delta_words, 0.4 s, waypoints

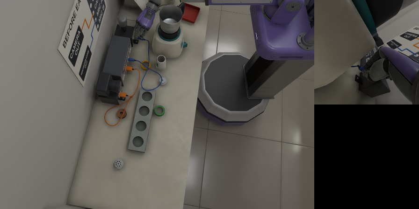R -62 1111 747, -40 87 -28, -22 -39 -90, 0, tips 13 41 121, 17 56 121, 7 33 73, -8 30 66, -17 31 58. Base. Camera 1169, 1 95 32, 100 -2 0

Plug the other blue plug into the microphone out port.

R left 7 away 1t503510498i501493498m500500500r499500499l501500501 B500500500
